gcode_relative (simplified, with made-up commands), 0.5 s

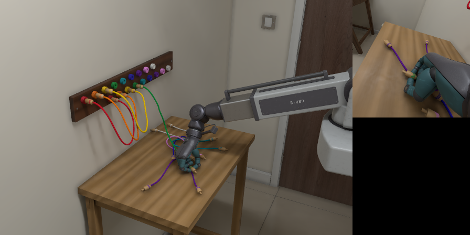R 576 157 -3, -28 7 -96, 46 89 -7, 0, tips 18 34 103, 19 59 104, 7 35 83, -8 30 75, -17 31 67. Base. Camera 149 1295 784, 36 -83 -42, -91 -40 1

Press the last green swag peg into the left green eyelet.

G91 G1 X1.4 Y-0.3 Z15.6 A0.0 B0.0 C-2.5 S0.0
M100 (thumb) 3.5 14.5 -12.8
M100 (index) 4.2 -12.3 -13.5
M100 (middle) 0.2 -2.1 -7.1
M100 (ring) 0.3 -1.8 -6.3
M100 (little) -0.1 -0.3 -6.1
